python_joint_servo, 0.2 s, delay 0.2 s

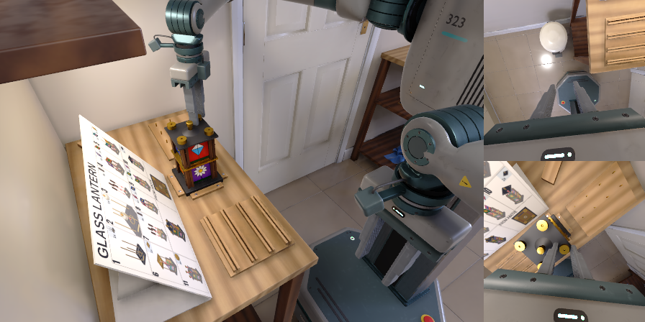R joints 95 68 -100 113 89 -84 90, 525 -412 188, 0 0 -100, -70 -71 0, 32. L joints 88 38 -94 138 85 -88 103, 407 140 178, 0 0 -100, 6 -100 0, 46. Torso joints 755. Base. Camera 719 265 630, -33 -67 -66, -90 45 -1
right.servo_j([1.656, 1.188, -1.738, 1.977, 1.560, -1.474, 1.569])
right.gripper.move(0.032)
left.servo_j([1.533, 0.662, -1.638, 2.400, 1.483, -1.536, 1.805])
left.gripper.move(0.046)
torso.move(0.755)
base.move(0.000, 0.000, 0.000)

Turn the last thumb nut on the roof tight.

right.servo_j([1.668, 1.186, -1.747, 1.973, 1.567, -1.475, 0.533])
left.servo_j([1.536, 0.662, -1.635, 2.401, 1.488, -1.537, 1.805])
torso.move(0.753)
